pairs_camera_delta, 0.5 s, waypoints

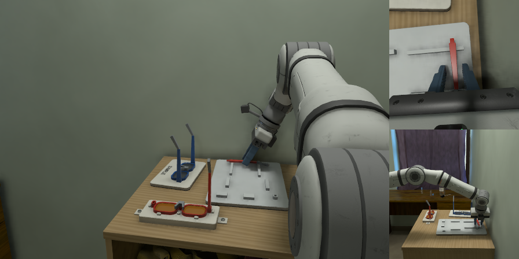R 168 97 1046, -45 84 32, 17 -27 95, 30. Base. Camera 1310, 0 -96 -27

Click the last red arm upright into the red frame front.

position x=-2 y=+2 z=+1 rotation rx=+0.1 ry=+0.0 rz=+0.0 grip=-30
